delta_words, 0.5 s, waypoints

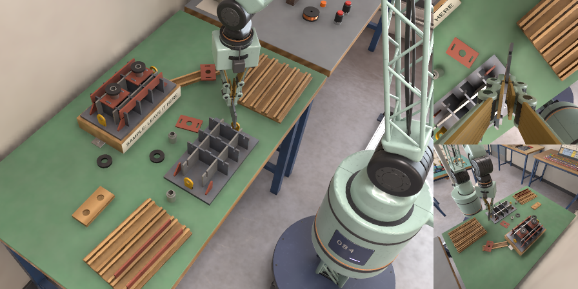R 80 1032 963, 1 100 3, 99 -1 17, 5. Base. Camera 2001, 3 80 60, 100 -3 0

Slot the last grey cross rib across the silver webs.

R left 78 up 8 near 154 tipnear 2 ccw 36 close 5 B500500500
